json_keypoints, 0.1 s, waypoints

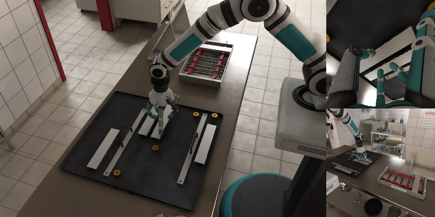R 619 93 54, 0 0 -100, 100 0 0, 50, tips 0 -33 146, 111 -36 131, 19 27 147, -20 26 147, -113 -37 129. Base. Camera 278 907 933, 27 -67 -69, -94 -34 -4
{"arm": {"points": [618.2, 93.5, 174.1, 583.8, 93.4, 53.9, 653.6, 93.2, 54.2], "thumb": [0.0, -33.0, 146.4], "index": [111.2, -36.2, 130.8], "middle": [19.0, 26.9, 146.5], "ring": [-19.7, 26.2, 146.7], "little": [-112.8, -36.6, 129.3]}, "base": [0.0, 0.0, 0.000]}

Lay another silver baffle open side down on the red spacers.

{"arm": {"points": [616.4, 93.8, 153.0, 582.2, 93.6, 32.9, 651.6, 93.4, 33.2], "thumb": [0.0, -33.1, 146.3], "index": [112.4, -37.0, 129.5], "middle": [19.0, 27.0, 146.5], "ring": [-19.9, 26.2, 146.6], "little": [-112.0, -36.3, 129.5]}, "base": [0.0, 0.4, -0.001]}
